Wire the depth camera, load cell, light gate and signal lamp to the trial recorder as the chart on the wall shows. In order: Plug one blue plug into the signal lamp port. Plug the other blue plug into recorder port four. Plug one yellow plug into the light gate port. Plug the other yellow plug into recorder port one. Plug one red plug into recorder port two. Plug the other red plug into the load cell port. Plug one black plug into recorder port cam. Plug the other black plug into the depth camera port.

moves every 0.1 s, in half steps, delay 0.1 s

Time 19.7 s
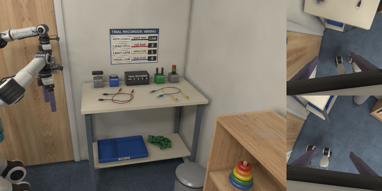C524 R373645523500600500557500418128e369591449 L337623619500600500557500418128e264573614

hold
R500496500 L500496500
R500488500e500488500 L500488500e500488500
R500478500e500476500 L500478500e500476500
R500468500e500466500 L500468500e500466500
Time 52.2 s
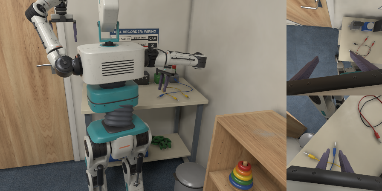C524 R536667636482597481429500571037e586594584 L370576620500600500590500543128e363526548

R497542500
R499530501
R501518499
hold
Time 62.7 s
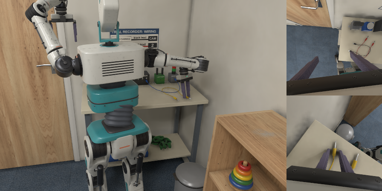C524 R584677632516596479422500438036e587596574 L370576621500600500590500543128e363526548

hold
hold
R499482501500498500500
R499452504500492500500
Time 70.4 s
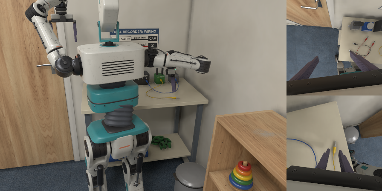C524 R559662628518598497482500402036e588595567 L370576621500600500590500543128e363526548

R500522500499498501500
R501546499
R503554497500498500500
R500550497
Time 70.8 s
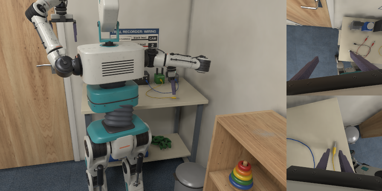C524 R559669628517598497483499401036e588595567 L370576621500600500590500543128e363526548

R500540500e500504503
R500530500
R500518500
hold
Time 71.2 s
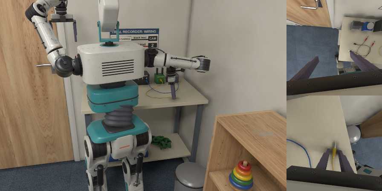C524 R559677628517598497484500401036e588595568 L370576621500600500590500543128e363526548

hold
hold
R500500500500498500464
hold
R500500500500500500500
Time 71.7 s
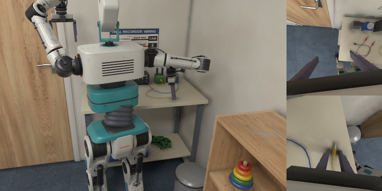C524 R559677628517598497484500401036e588594568 L370576621500600500590500543128e363526548

hold
hold
hold
R497482500500498500500
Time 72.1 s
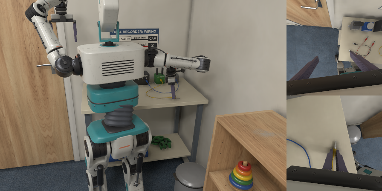C524 R559677628517598497484500401013e588594568 L370576621500600500590500543128e363526548

R494452503500494500500
R483430512500482500500
R462422525500462500500e501500525
R444428538499444499500e500500552
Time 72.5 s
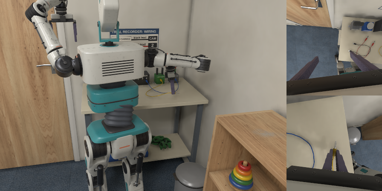C524 R556666629517599499495500400013e588594568 L370576620500600500590500543128e363526548

R432442545499434499500
R423464548500428500500
R418484549500428500500
R416496547500428500500
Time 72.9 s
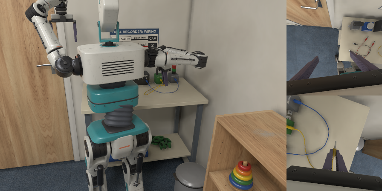C524 R541655639516598508544500410013e587592582 L370576621500600500590500543128e363526548

R415502546500428503500
R415504546500428503500
R415504546501430501500
R412504546501430501500
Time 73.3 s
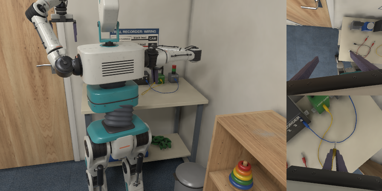C524 R522656649510598514585499447013e581587599 L370576621500600500590500543128e363526548

R413504544500428500500
R415510549500432500500e455482565
R416520553501438501500e448480563
R421532557501450501500e442488564
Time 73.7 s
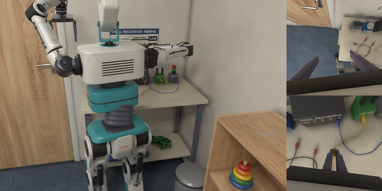C524 R503658660501599517600499497013e572584616 L370575621500600500590500543128e363526548

R432546560501466501500
R447548552501480501500
R466538539501490501500
R479524525501496501500
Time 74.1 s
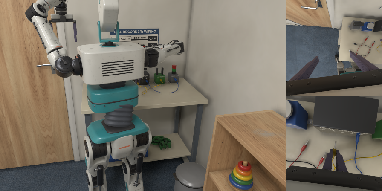C524 R489667672497599517598499521013e558583629 L370576621500600500590500543128e363526548

R493510510
hold
hold
hold
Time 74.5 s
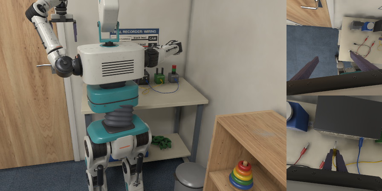C524 R487669674496598517598500522013e555583631 L370576621500600500590500543128e363526548

hold
R492500514
R485500527
R488500527
R492500523
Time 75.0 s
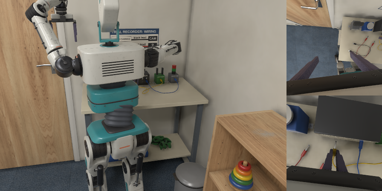C524 R486669677497598517598500522013e553584633 L370576620500600500590500543128e363526548

R495500523
R495500526
R495500528
R494500533
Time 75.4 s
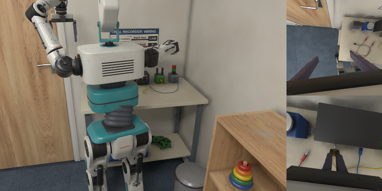C524 R484669682497599516598500522013e549584635 L370576620500600500590500543128e363526548

R494500536
R494500538e483498509
R494502533e490494504
R498500520
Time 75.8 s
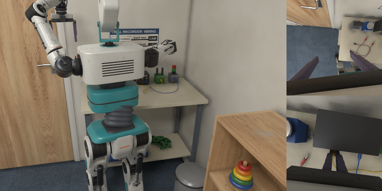C524 R483669686497599515598500522013e546584637 L370575620500600500590500543128e363526548

R500500508
R501500499
R501500496
hold
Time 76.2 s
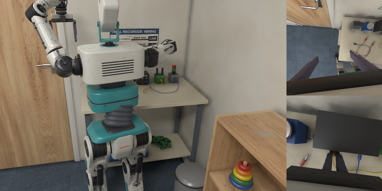C524 R483669686497599517598500522013e547583636 L370576621500600500590500543128e363526548

hold
hold
R501498496500500500518
hold
hold
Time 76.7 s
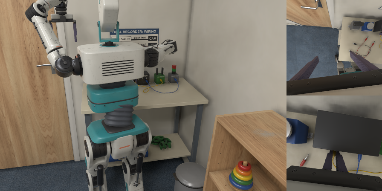C524 R483669686496598517598500522013e547583636 L370576621500600500590500543128e363526548

hold
R501496499
R503474494
R501450484500502500506
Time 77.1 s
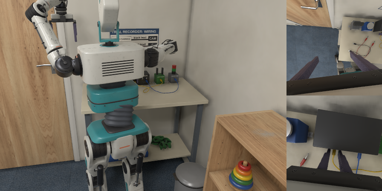C524 R484668685497598517598500522031e548583636 L370576621500600500590500543128e363526548

R501442459501506501500
R499446435503514500500
R494464420506528500500
R487486413507538501500e506486494
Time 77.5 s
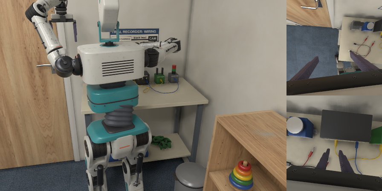C524 R483656675497598520599500514037e553580632 L370576620500600500590500543128e363526548

R485510414506540500500
R487528421504536498500
R490534441504524498500
R495528465503514500500
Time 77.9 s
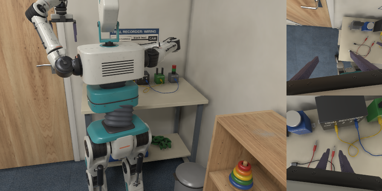C524 R481659657504597525599500486037e552579633 L370576620500600500590500543128e363526548

R497516483
R500506494
hold
hold
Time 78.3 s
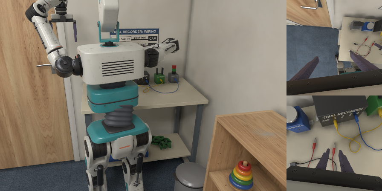C524 R480662654505596526598500482037e550580634 L370576621500600500590500543128e363526548

R500524500
R500546500
R501554501
R499550501
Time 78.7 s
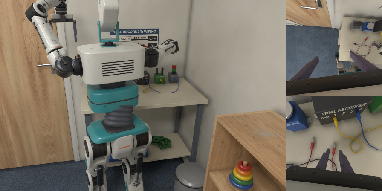C524 R480668654505597525598500482037e550583635 L370576621500600500590500543128e363526548

R500542500
R500530500
R500516500
hold
